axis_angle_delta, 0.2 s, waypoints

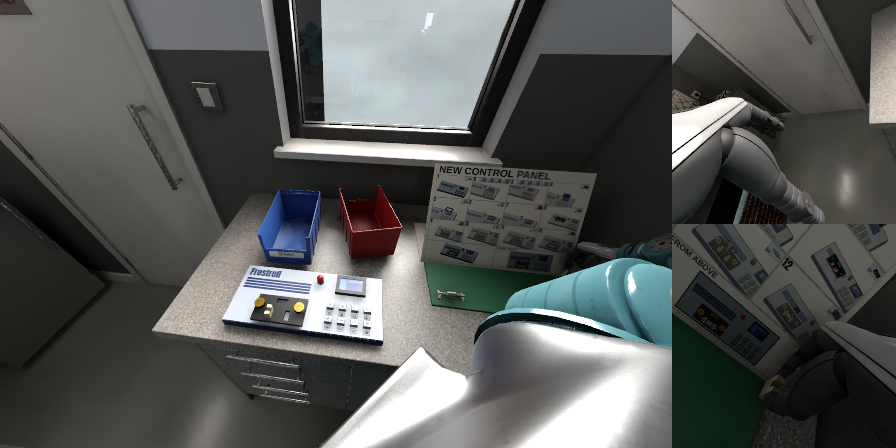R 20 -812 44, 0 0 -100, 66 -75 0, 9, tips 15 29 125, 15 62 126, 7 44 70. L 419 320 352, 0 0 -100, -100 0 0, 96, tips 15 12 123, 21 -106 124, 4 -106 125. Base. Head -37 41. Camera 104 -51 566, 60 -45 -66, -60 -80 0

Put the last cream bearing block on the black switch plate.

right position: 0.7 1.1 2.9; rotation: 0.56 0.81 0.20 0.3; gripper: 0.0; thumb: 0.1 1.6 -0.4; index: 0.2 -1.4 -0.4; middle: 0.0 0.0 -0.2
left position: 0.0 0.0 0.0
base: 0.0 0.0 0.0
